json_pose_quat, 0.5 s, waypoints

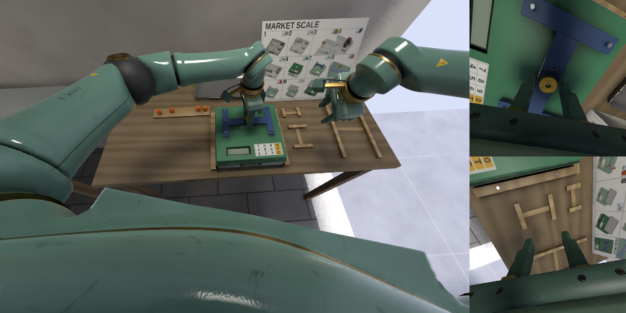R 515 -204 188, 34 3 -94, 91 26 33, 44. L 520 36 109, 1 1 -100, 91 41 1, 40. Base. Camera 122 11 570, 44 8 -90, 19 -98 0
{"right": {"position": [0.515, -0.204, 0.188], "rotation": [0.125, 0.598, 0.783, 0.117], "gripper": 0.044}, "left": {"position": [0.520, 0.036, 0.109], "rotation": [0.002, 0.544, 0.839, 0.006], "gripper": 0.040}, "base": [0.000, 0.000, 0.000]}

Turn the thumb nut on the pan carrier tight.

{"left": {"rotation": [0.002, 0.568, 0.823, 0.006], "gripper": 0.018}}
